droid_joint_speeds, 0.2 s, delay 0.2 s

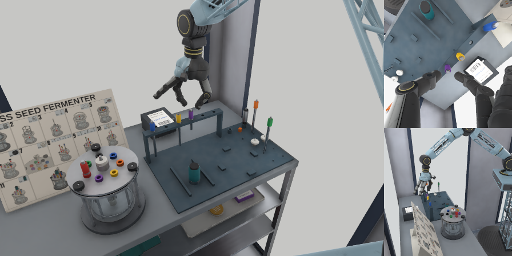R joints 9 50 32 83 -28 53 -31, 825 160 215, 2 5 -100, 50 87 5, 30, tips 0 -28 176, 30 124 157, 0 25 178, -30 125 157. Torso joints 646. Camera 2 285 690, 81 -12 -58, -16 -99 -1

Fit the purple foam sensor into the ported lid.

[0.00, 0.00, 0.00, 0.00, 0.00, 0.00, 0.00, 0.81, 0.000, 0.000, 0.000, 0.000, 0.000, 0.000, 0.000, 0.000, 0.000, 0.000, 0.000, 0.000, 0.000]
